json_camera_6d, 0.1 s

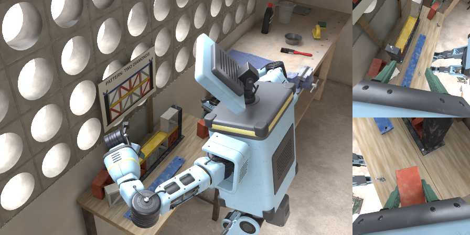R 165 33 2176, -35 89 30, -68 -46 57, 50. L -180 152 1642, 21 32 93, 92 25 -29, 76. Base. Camera 1453, 1 -78 -62
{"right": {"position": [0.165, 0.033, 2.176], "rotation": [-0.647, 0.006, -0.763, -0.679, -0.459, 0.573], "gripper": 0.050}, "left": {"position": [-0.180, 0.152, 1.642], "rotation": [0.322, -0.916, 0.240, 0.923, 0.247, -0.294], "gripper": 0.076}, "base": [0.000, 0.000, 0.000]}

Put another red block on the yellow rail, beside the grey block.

{"right": {"position": [0.165, 0.024, 2.167], "rotation": [-0.645, 0.007, -0.764, -0.680, -0.462, 0.570], "gripper": 0.040}, "left": {"position": [-0.180, 0.152, 1.642], "rotation": [0.323, -0.915, 0.242, 0.923, 0.247, -0.295], "gripper": 0.076}, "base": [0.000, 0.000, 0.000]}
